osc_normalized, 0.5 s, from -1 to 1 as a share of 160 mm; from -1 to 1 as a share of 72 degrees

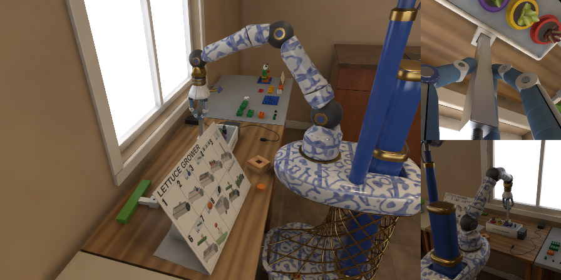R 572 -28 190, 1 4 -100, 0 100 4, 9, tips 0 -28 145, 5 2 147, -4 1 147. Base. Camera 166 1048 757, 27 -81 -52, -95 -30 -4

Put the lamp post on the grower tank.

[-0.004, 0.000, -0.205, 0.000, 0.000, 0.000, 0.38, 0.000, 0.000, 0.000, 0.000, 0.000, 0.000, 0.000, 0.000, 0.000, 0.000, 0.000, 0.000]
